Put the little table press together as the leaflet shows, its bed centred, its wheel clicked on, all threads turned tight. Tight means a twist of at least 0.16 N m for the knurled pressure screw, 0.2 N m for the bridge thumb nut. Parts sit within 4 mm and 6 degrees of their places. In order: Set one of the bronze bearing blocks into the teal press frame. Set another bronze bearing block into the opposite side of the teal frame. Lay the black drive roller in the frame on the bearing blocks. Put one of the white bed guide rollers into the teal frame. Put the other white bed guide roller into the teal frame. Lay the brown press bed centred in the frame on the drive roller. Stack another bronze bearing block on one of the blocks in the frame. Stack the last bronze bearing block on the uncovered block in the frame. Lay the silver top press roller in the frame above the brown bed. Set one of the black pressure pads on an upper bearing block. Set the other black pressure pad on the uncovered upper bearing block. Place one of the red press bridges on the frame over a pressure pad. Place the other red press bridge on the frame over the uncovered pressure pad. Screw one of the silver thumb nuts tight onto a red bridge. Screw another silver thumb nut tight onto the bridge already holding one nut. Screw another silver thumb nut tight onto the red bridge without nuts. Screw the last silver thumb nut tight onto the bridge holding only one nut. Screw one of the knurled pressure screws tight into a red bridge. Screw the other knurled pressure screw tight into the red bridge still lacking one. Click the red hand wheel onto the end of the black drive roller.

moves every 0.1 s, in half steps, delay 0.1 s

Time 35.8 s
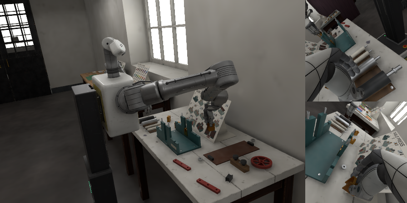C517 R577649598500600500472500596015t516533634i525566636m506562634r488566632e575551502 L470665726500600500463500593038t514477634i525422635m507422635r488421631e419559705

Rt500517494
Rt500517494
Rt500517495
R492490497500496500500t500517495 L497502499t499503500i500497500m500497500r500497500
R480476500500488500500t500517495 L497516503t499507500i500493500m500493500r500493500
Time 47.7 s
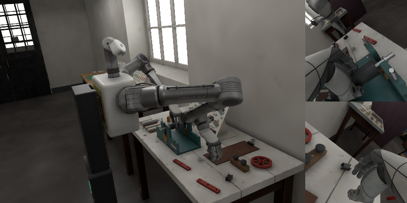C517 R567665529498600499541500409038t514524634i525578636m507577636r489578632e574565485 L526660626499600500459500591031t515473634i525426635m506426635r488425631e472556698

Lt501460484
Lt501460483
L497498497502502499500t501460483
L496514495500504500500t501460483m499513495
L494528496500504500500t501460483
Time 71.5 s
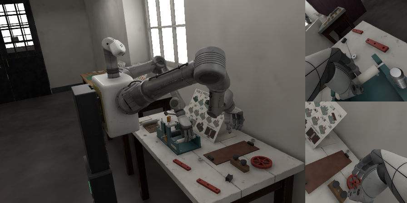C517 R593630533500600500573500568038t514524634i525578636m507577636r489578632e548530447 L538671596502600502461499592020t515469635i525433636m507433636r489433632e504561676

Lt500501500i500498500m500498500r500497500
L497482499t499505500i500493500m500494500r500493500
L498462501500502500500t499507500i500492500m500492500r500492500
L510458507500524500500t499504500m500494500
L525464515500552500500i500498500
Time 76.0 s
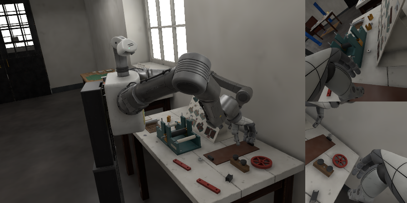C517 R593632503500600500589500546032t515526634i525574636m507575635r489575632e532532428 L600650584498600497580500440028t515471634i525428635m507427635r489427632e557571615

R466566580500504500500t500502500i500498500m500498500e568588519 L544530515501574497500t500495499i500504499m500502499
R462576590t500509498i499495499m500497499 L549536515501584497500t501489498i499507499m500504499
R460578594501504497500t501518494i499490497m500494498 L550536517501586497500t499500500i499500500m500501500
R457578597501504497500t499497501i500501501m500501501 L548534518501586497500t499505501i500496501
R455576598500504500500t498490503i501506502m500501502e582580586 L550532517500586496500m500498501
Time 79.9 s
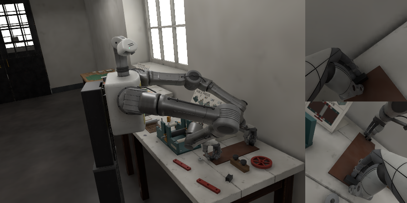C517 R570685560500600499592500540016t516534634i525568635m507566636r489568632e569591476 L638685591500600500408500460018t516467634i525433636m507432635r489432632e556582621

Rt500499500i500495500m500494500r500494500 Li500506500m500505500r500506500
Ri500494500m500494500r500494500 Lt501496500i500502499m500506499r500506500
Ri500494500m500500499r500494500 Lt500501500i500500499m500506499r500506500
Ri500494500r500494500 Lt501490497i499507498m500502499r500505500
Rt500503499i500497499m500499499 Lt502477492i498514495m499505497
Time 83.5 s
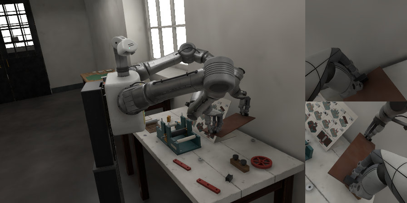C517 R570634542501600500575500566008t516536634i525560636m506560635r489554631e554538449 L625634593501600499424500435008t516463634i522439635m506438635r489444632e551537630

R484498494499474503500t501530487 L432498545501472502500t501470487
R486498498498472501500t501530487 L431498545501472502500t501470487
R489498501500472500500t501530487 L431498545501472502500t501470487
R489498501500474500500t501530487 L429500542499472503500t500470487
R489498501500474500500t501530487 L427500538499472503500t500470487
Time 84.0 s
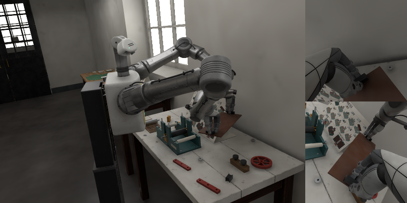C517 R567634541500600500556500583008t516536634i525560636m506560635r489554631e551536445 L607634605501600500443500418008t516463634i522439635m506438635r489444632e547530638

R490498502498474501500t501530487 L427498538501472502500t500470487
R493498503498474501500t501530487 L426498536501472502500t500470487
R493498508500472500500t501530487 L426500534501472502500t500470487
R493498508500472500500t501530488 L425500533501472502500t499470487e489492518
R493496510498474501500t501530488 L426498530499472503500t499470487e488492517
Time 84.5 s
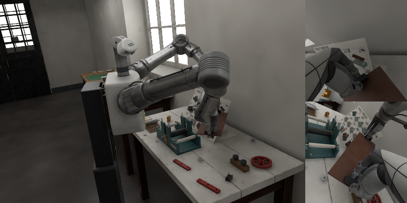C517 R565634542500600500533500595008t516536634i525560636m506560635r489554631e550532447 L588634614501600500466500406008t516463634i522439635m506438635r489444632e543526644

R494496511498474501500t501530488 L425498528499472503500t499470487e489494518
R495498513500474500500t501530488 L423500529501472502500t499470487
R496498515500474500500t500530487 L422500527501472502500t499470487
R494498516498474501500t500530488 L424500522501470502500t499470487
R495498518498474501500t500530488 L426498521501472502500t498470487
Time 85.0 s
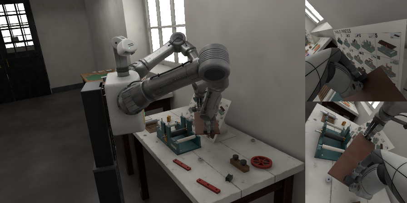C517 R565634545500600500508500600008t516536634i525560636m506560635r489554631e553526456 L568634621501600500491500400008t516463634i522439635m506438635r489444632e539523650

R495498518500476500500t500530488 L431498519499476503500t498470487
R494498516500480500500t500530488 L439500515499478503500t498470487
R497498512499484498500t500530488 L450500510501480502500t498470487e495500509
R498498510499486498500t500530488m500487493 L462498509501486502500t498470487m500508497e497500503
R498498505t500530488 L476498505501492502500t497470487
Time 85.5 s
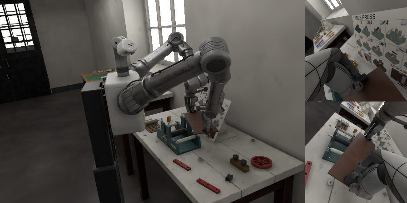C517 R564634550500600500488500599008t516536634i525560636m506560635r489554631e556523465 L553634624501600500512500401008t516463634i522439635m506438635r489444632e537523653

R496498502498498501500t500530488 Lt497470487
Rt500530488m498487493 Lt497470487
Rt500530487 Lt497470487
Rt500530488 Lt497470487
R497490499t500530488e502496499 L496490502t497470487e499494503
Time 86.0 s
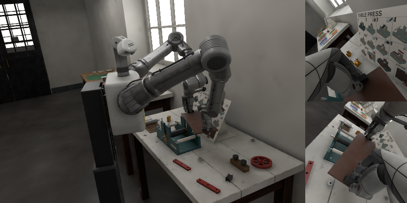C517 R564634550500600499486501599008t516536634i525560636m507560635r489554631e556522466 L551634625500600500514500401008t516463634i522439635m507438635r489444632e537523653

R497474499t500530488e502482499 L496476502t496470487e499478503
R497460499t500530488e499462503 L496460502t496470487e497466503
R497452499t500530488e498452505 L496452502t496470487e496460506
R497454499t500530488e500454504 L496454502t496470487e498462505
R497458499t500530488e502460504 L496460502t496470487e501464502
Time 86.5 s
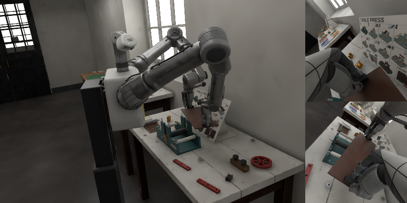C517 R564624550500600499486501599008t516536634i525560636m507560635r489554631e555513466 L551623625500600500514500401008t516463634i522439635m507439635r489444632e536513654

R499462498t500530488e503464503 L496464502t496470487e503466501
R499462498t500530488e503464503 L498464501t496470487e503466501
R497468499t500529488e505470502 L498468501t495470487m499507497e504470500
R497482499t500529488e508484503 L496482502t495470487e507482501
Rt500529488e506496504 Lt495470487e505496502
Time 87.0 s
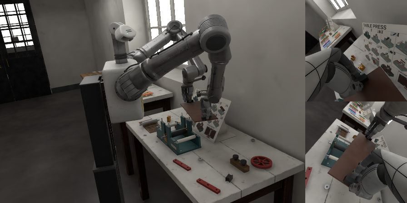C517 R564616550500600499486501599008t516536634i525560636m507560635r489554631e556505465 L551615625500600500514500401008t516464634i522440635m506439635r489444632e537505654

Rt500529488 Lt495470487
Rt500529488 Lt495470487
R497496499t500529488 Lt495470487
Rt500529488m498486492 Lt494470487
Rt500529488 Lt494470487 B497503508
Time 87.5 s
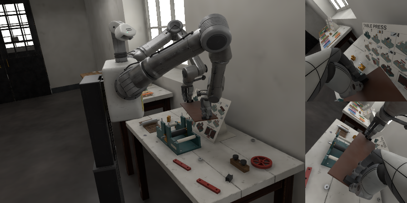C517 R564616550500600499486501599008t516536634i525560636m507560635r489554631e556505465 L551616625500600500514500401008t516464634i522440635m506439635r489444632e537505654

Rt500529488m499486492 Lt494470487 B491510523
Rt499529488 Lt494470487 B484517540
Rt499530488 L489498514t494470487 B479522553
Rt499529488 Lt493470487 B476524559
Rt499529488 Lt493470487 B477524557
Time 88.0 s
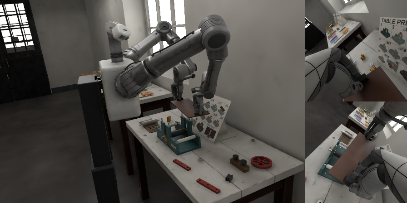C517 R552616577500600499470501596008t516536634i525560636m506560635r489554631e558504491 L528616648500600500529500404008t516464634i522440635m506439635r489444632e510504674

Rt499529488 Lt493470487 B480520549
Rt499529488 L505496491500500500500t493470487 B487514534
Rt499529488 Lt493470487 B494506516
Rt499529488 Lt492470487
Rt499529488 Lt492470487
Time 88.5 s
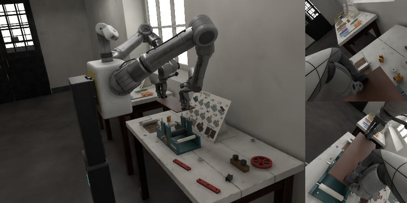C517 R542616593500600499460501592008t516536634i525560636m506560635r489554631e557505508 L511616661500600500539500408008t516464634i522440635m506439635r489444632e490505685

Rt499529488 Lt492470487
Rt499529488 Lt492470487
Rt499529488 Lt492470487
Rt498529488 Lt492470487
Rt498529488 Lt492470487
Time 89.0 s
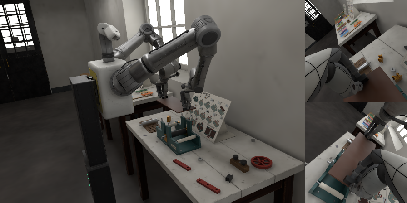C517 R542616593500600499460501592008t516536634i525560636m506560635r489554631e557505508 L511616661500600500539500408008t516464634i522440635m506439635r489444632e490505685

Rt498529488 Lt492470487
Rt498529488 L499498498t491470487
R497500499t498529488 L497498499t492470487
R497512497t498529488 L495510498t492470487
R496530495502500499500t498529488 L496526495t492470487
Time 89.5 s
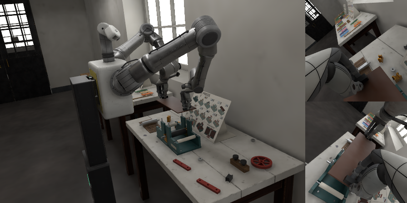C517 R543617592500600499461501592008t516536634i525560636m506560635r489554631e558506508 L511617661500600500539500408008t516464634i522440635m506439635r489444632e491505685

R497542495t498529488 L497540495t492470487
R500546496t498529488 L498546496t492470487
R499548498t498529488 L499546498502500499500t492470487
R497546499t498529488 L497544499t492470487
R497542499500500500500t498529488 L496542500500500500500t492470487
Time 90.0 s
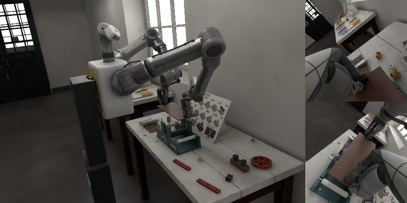C517 R543630592500600500461500592008t516535634i525560636m506560635r489554631e563520507 L511629660500600501539501408008t516464634i522440635m506439635r489444632e498515683

R496534500t498529488 L496536500t492470487
R496520500t498529488 L496520500t492470487
R497506499t498530488 Lt492470487
Rt497530488 Lt492470487
Rt497529488 Lt492470487
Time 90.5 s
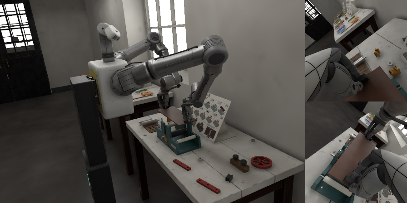C517 R543636592500600500461500592008t516535634i525559636m506560635r489554631e565525507 L511635660500600501539501408008t516464634i522440635m506439635r489444632e500520683

Rt497529488 Lt492470487
Rt497529488 L498498501t492470487
Rt497529488 Lt492470487
Rt497529488 L497498503t492470487
Rt497529488 Lt492470487
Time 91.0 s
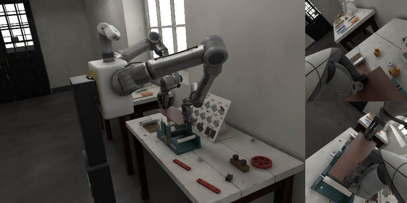C517 R543635592500600500461500592008t516535634i525560636m506560635r489554631e565525507 L511635660500600501539501408008t516464634i522440635m506439635r489444632e500520683

Rt497529488 Lt492470487
Rt497529488 Lt492470487
Rt497529488 Lt492470487
R497502499t497529488 L496504500t492470487
R494514501t497529488 L492518502497498499500t492470487e504514500
R494526501497498499500t497529488 L490528502t492470487
R496534500t496529488 L494534501t492470487
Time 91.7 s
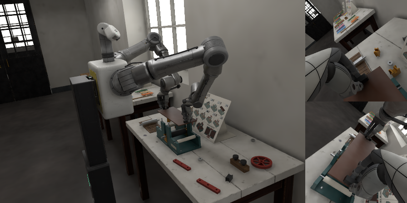C517 R542639592500600499460500592008t516536634i525560636m506560635r489554631e566528508 L510639660500600500539500408008t516464634i522440635m506439635r489444632e501522683

R497538499t496529488m499486492 L496538502t492469487
R497544499t496529488 L498544501t492470487
R497548497t496529488m500485492 L497546499t492469487
R498550496t496529488m501485491 L496548500t492470487
R499550498t496529488 L496548500t492470487
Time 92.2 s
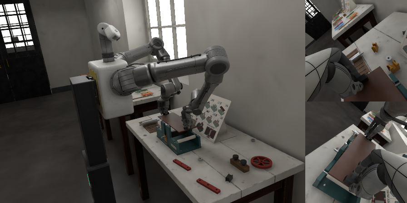C517 R542650592500600499460501592008t516535634i525560636m506560635r489554631e568540509 L510650660500600500539500408008t516464634i522440635m506439635r489444632e505533682

R497550499t496529488m499486492 L496550500t492469487
R497544499t496529488 L496544500t492469487e503554505
R497534499t496529488m501485492 L498532501t492469487e495548513
R497524499t496529488m501485491 L496522502t492469487e498534505
R497516499t495529488m500485492 L496514500t492469487e499522503
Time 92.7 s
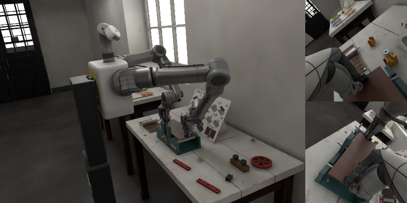C517 R542662592500600499460501591008t516535634i525559636m507560635r489554631e569551510 L510662660500600500540500408008t516464634i522440635m506439635r489444632e506545683

R498510496t495529488m499486493 L497508499t493469487
Rt495530488m503484491 Lt493469487
R499498498t495529488 L498498501t493469487
Rt495529488m501485492 Lt493469487
Rt495529488 Lt493469487
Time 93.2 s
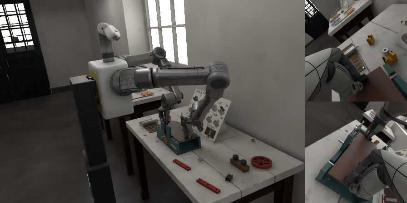C517 R542664592500600499460501592008t516535634i525559635m505559635r489554631e568553509 L510664660500600500539500408008t516464634i522440635m506439635r489444632e506546683

R499500498t496517495i498490496m499492496 L498500501t495482494i500511496m500504499
Rt500502500i500499500m495499500 Lt499498500i500501500m500501500
R499500498500502500500t500499500i500501500m496501500 Lt500501500i500499500m500499500r500499500
Ri500501500m499501500r500501500
Ri500501500m499501500r500502500 Lt500500499i500499500m500498500r500498500
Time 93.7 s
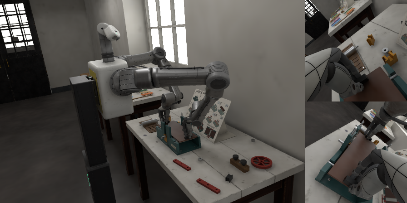C517 R542664592500600499461501592011t516533635i525560636m506561635r489554631e568553509 L510664660500600500539500408012t516466634i522439636m506438636r489444632e505546683

Rt500500499i500501500m499501500r500503500 L497500499500502500500i500499500r500498500
R497500499t499496500i500505500m499504500r500505500 Lt499503500i499495500m500495500r500495500
Rt499493499i500512499m500510499r500512500 Lt499507500i501491500m500491500r500489500
R497490499t499494500i500515499m501510500r500515500 L498488501t498511500i502488500m500489500r500484500
R497470499t500499500i499514499 L498468501t498514500i503488500m500488500
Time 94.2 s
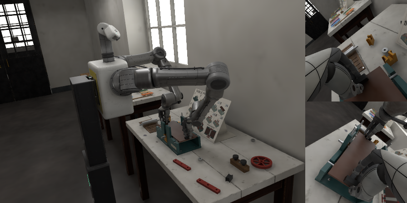C517 R542664592500600499461501592023t515528634i525568635m505568634r489564631e568553509 L510664660500600500539500408023t515470634i522432635m506431635r489435632e505545683

R506460484511496506500i500503501m501502501 L499458516500492500500t498511500i502488500m500489500r500487500
R522468448536490516500i500497501 L502464552500476500500t499509500i501489500m500489500r500487500
R542488410554486526500t500501500 L507480583500464500500t499504500i501492500m500492500r500489500
R557508385556484529500 L510502603500454500500
R561516379550484527500 L511518614501450502500i500498500
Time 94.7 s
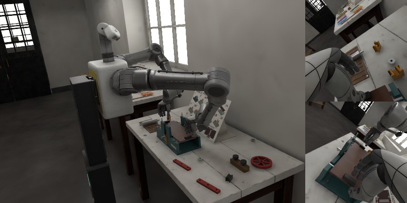C517 R548657580486595526455470584028t515529634i525573635m506572635r489572631e559562479 L512656673500600500556499417053t513485634i525415636m506415636r489415632e495540695

R561516384540482524500 L511524623500450500500
R558514392525482517500 L509520624502450499500e446546549
R556512392513482509500 L508518622502450499500
R553508392500480500500 L507522609499454498500
R553504392487480491500 L506530590501462497500
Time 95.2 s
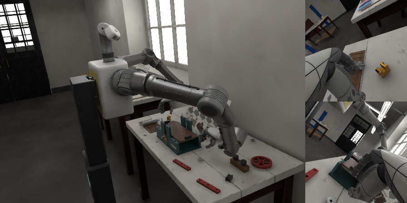C517 R565660547465582545448443564027t515529634i525572635m506572635r489572631e555570473 L515663709499600499590500457055t513485634i525414636m506414636r489414632e482551707

R551500395476480482500e510470508 L503538565502472499500
R549498396467480471500e510448502 L503542534502486499500
R546498404461482463500e504438494 L501536511501496497500
R538500416461484459500e495442485 L498518501
R528504432465488463500e492462482
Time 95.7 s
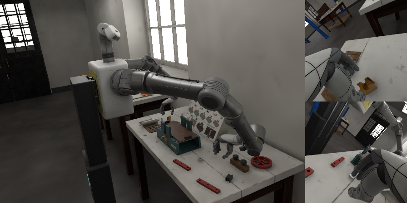C517 R578661521482597518429474566027t515529634i525572635m506572635r489572631e555556470 L516672719499600499595500470055t513485634i525414636m506414636r489414632e481561706

R519514451473492471500
R512514473483494482500
R504506489
L499500498
R498498501499500498500
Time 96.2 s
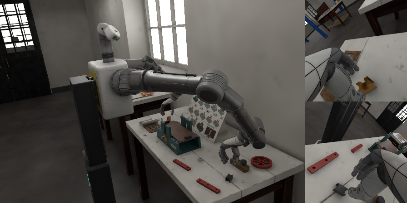C517 R583664512499600500423499563027t515529634i525572635m506572635r489572631e554553468 L516672718500600500595500470055t513485634i525414636m506414636r489414632e481561706

hold
hold
hold
hold
R497498503
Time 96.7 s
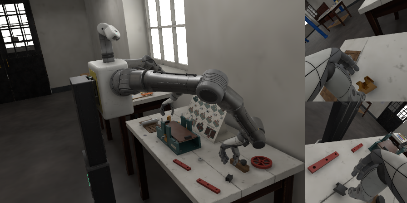C517 R583664511500600500423500563027t515529634i525572635m506572635r489572631e554553468 L516672718500600500595500470055t513485634i525414636m506414636r489414632e482561706

hold
hold
hold
L501512506t501496500i500503500m500504500r500503500
L504526514t501493500i500507500m500507500r500507500
L504532514t502490500i500510500m500510500r500510500
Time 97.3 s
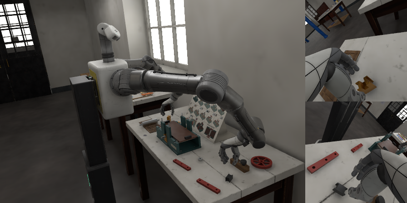C517 R583664512500600500423500563027t515529634i525572635m506572635r489572631e554553468 L517674719500600500595500470051t513483634i525415636m506416636r489415632e482564705

L503532512502500499500t502489501i500511500m500511500r500511500
L500532504t502490501i500511500m500511500r500511500
L498526501t501491500i500511500m500511500r500511500
L497514499t502491500i500506500m500506500r500506500
Lt501496500i500506500m500506500r500506500
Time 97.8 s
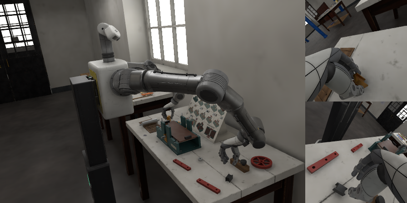C517 R583664512500600500423500563027t515529634i525572635m506572635r489572631e554553468 L517682721500600500595500470020t515469635i525432636m506432636r489432632e484571703

Lt500495499i500504499m500502499r500502499
Lt501484494i499510496m500505497r500504499
L498500501t503473489i498514494m500507496r500505498
Lt503471488i498515494m500508496r500504499
Lt503472489i498516494m500509496
